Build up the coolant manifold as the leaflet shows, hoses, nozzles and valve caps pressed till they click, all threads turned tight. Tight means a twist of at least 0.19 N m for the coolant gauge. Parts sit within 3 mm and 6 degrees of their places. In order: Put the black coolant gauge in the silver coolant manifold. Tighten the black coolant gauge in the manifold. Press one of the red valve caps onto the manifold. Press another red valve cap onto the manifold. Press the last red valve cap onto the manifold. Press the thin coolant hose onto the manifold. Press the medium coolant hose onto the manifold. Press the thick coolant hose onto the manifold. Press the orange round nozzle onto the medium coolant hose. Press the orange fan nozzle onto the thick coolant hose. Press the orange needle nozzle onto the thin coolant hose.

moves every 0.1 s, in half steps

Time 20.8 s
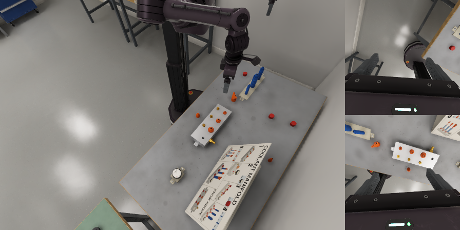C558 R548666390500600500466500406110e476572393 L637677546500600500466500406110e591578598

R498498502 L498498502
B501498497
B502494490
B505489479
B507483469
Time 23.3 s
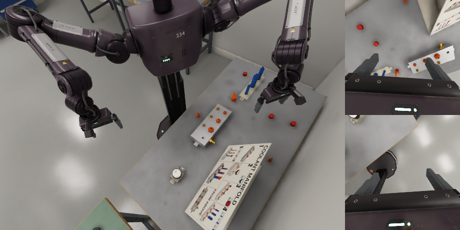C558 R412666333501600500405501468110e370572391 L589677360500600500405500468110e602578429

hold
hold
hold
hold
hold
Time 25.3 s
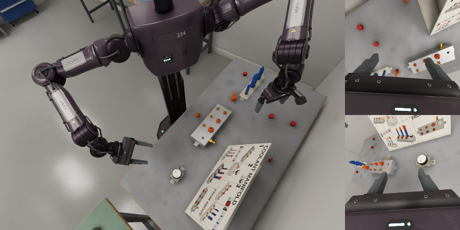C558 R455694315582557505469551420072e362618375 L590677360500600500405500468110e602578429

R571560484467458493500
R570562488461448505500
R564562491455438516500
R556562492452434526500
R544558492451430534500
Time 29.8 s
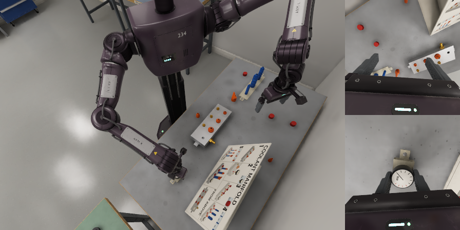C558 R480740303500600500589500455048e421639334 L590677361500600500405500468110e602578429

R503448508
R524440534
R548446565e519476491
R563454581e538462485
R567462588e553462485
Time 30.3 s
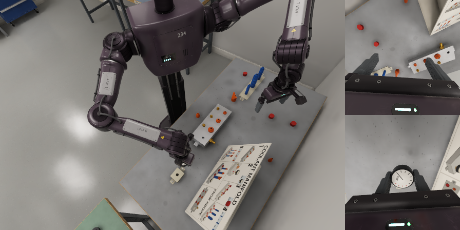C558 R490726315500600500589500455048e423632332 L590677361500600500405500468110e602578429

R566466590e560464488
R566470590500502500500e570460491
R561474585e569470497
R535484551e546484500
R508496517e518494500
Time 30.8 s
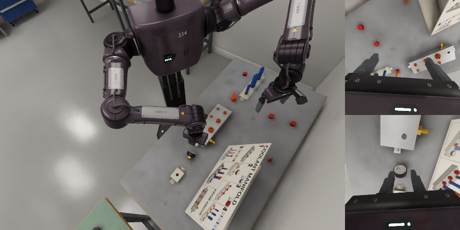C558 R507719336500600499589500454037e438623330 L591677361500600500405500468110e602578429

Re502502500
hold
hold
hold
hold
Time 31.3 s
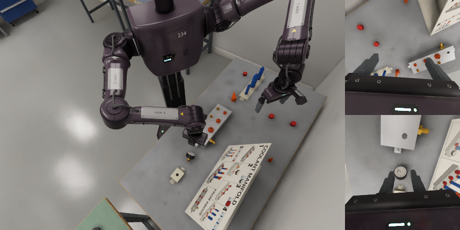C558 R506719336500600500589500454037e438623330 L590677361500600500405500468110e602578429

R491498493485502506533e524480501
R480498481470502516500e546464502
R475498474461502521500e573456510
R470500472456504524500e590458519
R472500470454504526500e606466533
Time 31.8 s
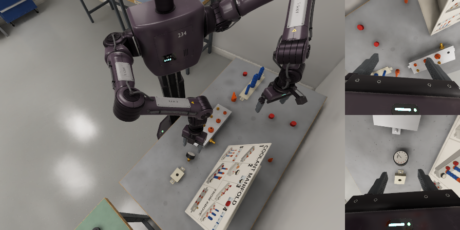C558 R501720329482593469588500452070e452614333 L590677361500600500405500468110e602578429

R475504474454504526500e615486546
R482504481457504522500e600512548 L496498501
R487504490465502519500e575530545
R492504497480500511500
hold
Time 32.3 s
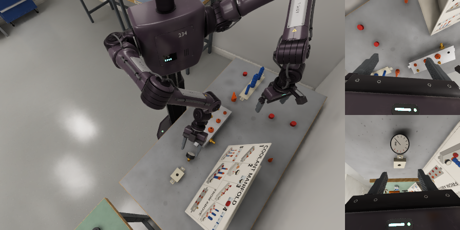C558 R498721325468576443587500450070e474616343 L590677361500600500405500468110e602578429

hold
hold
R498498502
hold
hold
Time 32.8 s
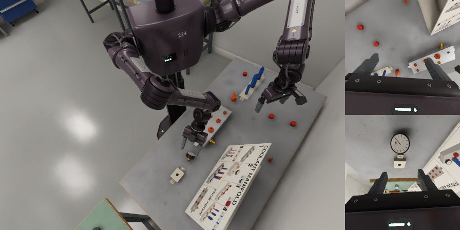C558 R498721325468576443587500450070e474616343 L590677361500600500405500468110e602578429

R498498502
hold
hold
R496520499
R496544499
R496554501
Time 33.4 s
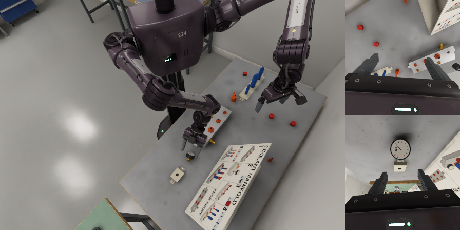C558 R498727325467576444587500450070e475619344 L590677361500600500405500468110e602578429

R496556501
R498556502
R498554502e497556510
R498546502e489556507
R496536501e485546504
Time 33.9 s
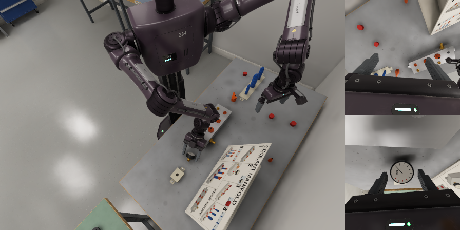C558 R498742325467576443587500450070e475633347 L590677361500600500405500468110e602578429

R496518499e492526503
Re498510502
hold
R498498502500502500467
R498498502
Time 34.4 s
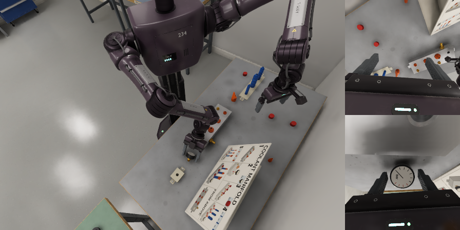C558 R497743325467576444586500450070e474636347 L590677361500600500405500468110e602578429

hold
hold
hold
hold
hold
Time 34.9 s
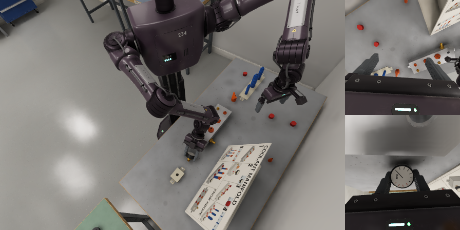C558 R497743325467576444586500449049e474636347 L590677361500600500405500468110e602578429

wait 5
R496500501
hold
hold
R496480501
R496460501
R503438506
R510426517505500497500e504436486
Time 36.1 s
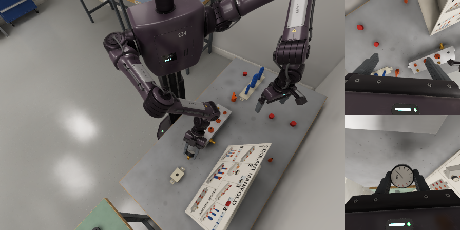C558 R498733326468577444586500450049e473631345 L590677360500600500405500468110e602578429

R527430538527502483500e485408474
R542442560552504471500e444406456
R550454574573504458500e397438445
R558462579580504450500
R555468570576504450500
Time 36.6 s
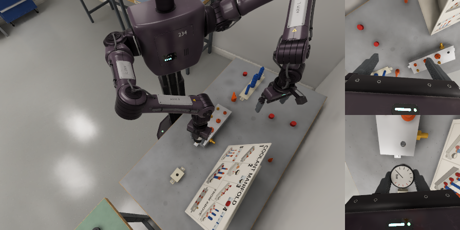C558 R511720343497600496585500447049e454613333 L590677361500600500405500468110e602577429

R548474559565504456500
R536490543538504475500
R524502528
R512504516502500498500
hold
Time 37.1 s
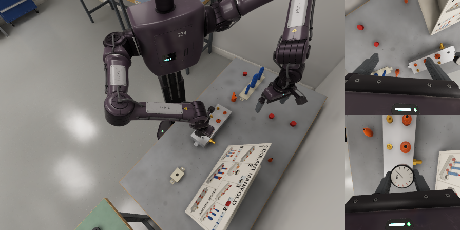C558 R518718351512597519584500445049e443618331 L590677361500600500405500468110e602578429

R496500501
hold
hold
hold
R500526502
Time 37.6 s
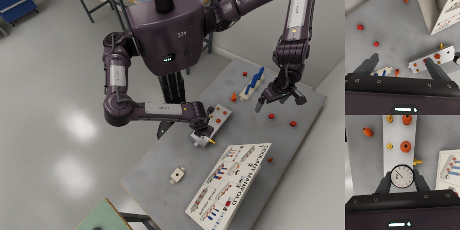C558 R518719351513597520584500445049e442618331 L590677360500600500405500468110e602577429

R498552502
R496558501
R496550501
R496534501e514514504
R496518501
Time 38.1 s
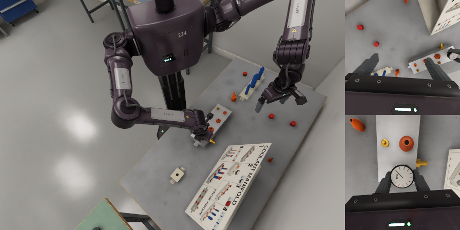C558 R518733351512597520584500445049e445626332 L590677360500600500405500468110e602578429

R498508502
R498508502
R498508500
R498504500498500500500
R496504499
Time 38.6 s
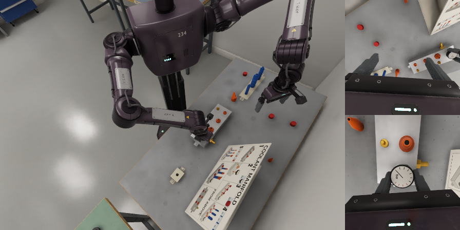C558 R518734352513597520584500445049e446627332 L590677361500600500405500468110e602578429

hold
hold
R496502499
R496500499498500500519
hold
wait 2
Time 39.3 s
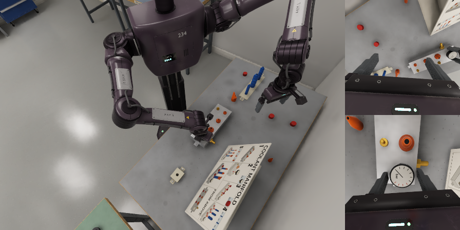C558 R518735351512597519584500445068e446627332 L590677360500600500405500468110e602578429

hold
hold
R498498502498494500500
R498498502487462504500
R498498502477430509500
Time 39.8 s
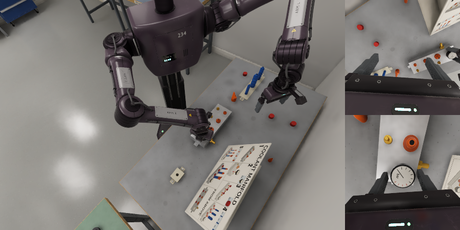C558 R518734351509598516590499456068e449625333 L590677361500600500405500468110e602578429

R499498504471416508500
R500498502471412504500e566458521
R498498502482412501500
R496498499492412499500
R494498501498412500500e514486504
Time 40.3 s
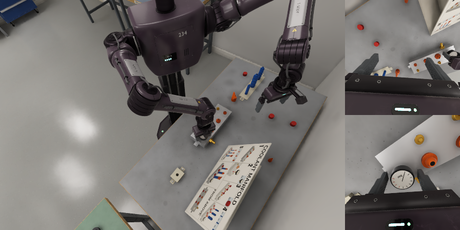C558 R518734352500600499589500546068e464615337 L590677361500600500405500468110e602578429

R496498501500412500500e506496503
R498498500500414500500e502500500
R498498500500414500500e500502500
R498498502500412500500e504500503
R498500502500412502500e504504501
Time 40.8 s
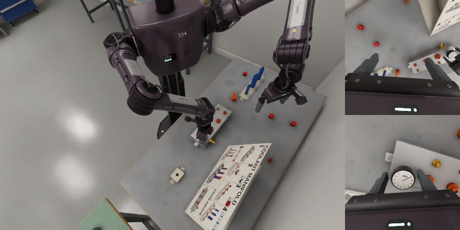C558 R518734351500600499525501597068e464614337 L590677361500600500405500468110e602578429

R498498502500412500500e504502503
R498500502500412500500e504498501
R496498499500412500500e500504500
R498498502500412500500e500504500
R498498502500412500500e502500500
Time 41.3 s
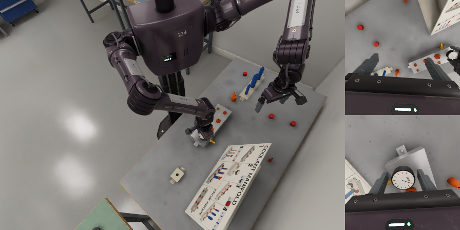C558 R518734351500600499444501583068e465614337 L590677361500600500405500468110e602577429

R497500504500412500500e502502500
R498498502500412500500e504500503 Le499500494
R498498502500418500500e500506500
R498498502500450500500
R496500499500482500500
